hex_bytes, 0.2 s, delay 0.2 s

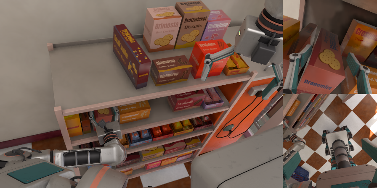R 281 403 379, 0 100 0, 95 0 -32, 144. L -90 872 614, -29 20 94, 94 -11 32, 90. Camera 998, 8 77 64, 99 -11 0

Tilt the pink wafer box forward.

80080080080080080000080681081280785683960D
